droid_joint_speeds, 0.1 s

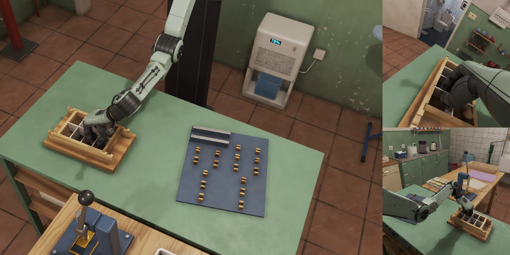R joints 21 39 59 -38 -92 92, 658 -357 76, 12 -5 -99, -41 -91 0, 2, tips 19 45 149, 31 65 150, 8 67 150, -13 51 67. Torso joints 730. Base. Camera 1602 -65 1333, -64 4 -77, -2 100 7

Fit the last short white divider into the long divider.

[0.00, -0.01, 0.04, 0.00, -0.01, -0.02, 0.97, -0.002, -0.014, 0.002, 0.002, 0.011, -0.005, 0.001, 0.012, 0.001, 0.000, 0.000, 0.000, 0.000, 0.000, 0.000, 0.00]
